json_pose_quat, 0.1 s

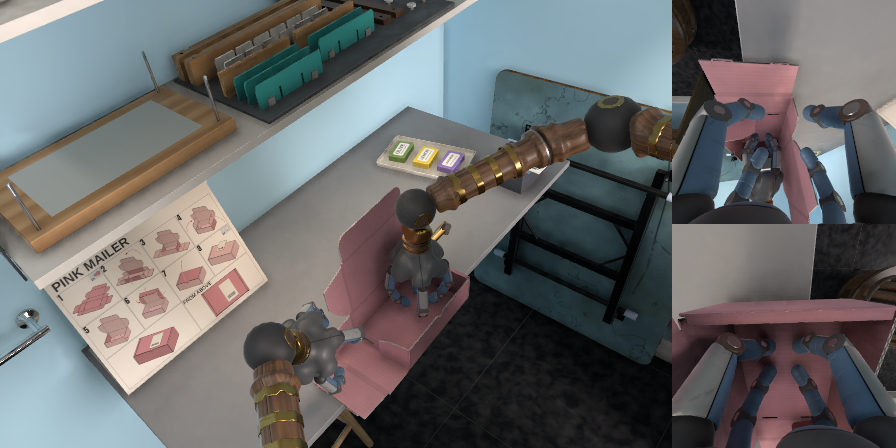R 729 -63 921, 0 0 -100, -71 70 0, 40, tips 0 -29 179, 30 0 179, -1 30 179, -30 1 179. L 756 200 1006, 20 -55 -81, 64 70 -32, 80, tips 0 50 179, 50 0 179, 0 -50 179, -50 0 179. Base. Camera 219 594 1940, 56 -48 -67, -73 -67 -13
{"right": {"position": [0.729, -0.063, 0.921], "rotation": [0.000, -0.385, 0.923, -0.001], "gripper": 0.040, "thumb": [0.000, -0.029, 0.179], "index": [0.030, 0.000, 0.179], "middle": [-0.001, 0.030, 0.179], "ring": [-0.030, 0.001, 0.179]}, "left": {"position": [0.756, 0.200, 1.006], "rotation": [0.191, 0.301, 0.902, -0.244], "gripper": 0.080, "thumb": [0.000, 0.050, 0.179], "index": [0.050, 0.000, 0.179], "middle": [0.000, -0.050, 0.179], "ring": [-0.050, 0.000, 0.179]}, "base": [0.000, 0.000, 0.000]}

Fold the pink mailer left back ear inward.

{"right": {"position": [0.729, -0.063, 0.910], "rotation": [-0.001, -0.386, 0.922, 0.001], "gripper": 0.039, "thumb": [0.000, -0.030, 0.179], "index": [0.031, -0.002, 0.180], "middle": [0.001, 0.028, 0.180], "ring": [-0.030, 0.000, 0.180]}, "left": {"position": [0.758, 0.204, 0.985], "rotation": [0.180, 0.238, 0.927, -0.228], "thumb": [0.000, 0.050, 0.180], "ring": [-0.050, 0.001, 0.179]}}
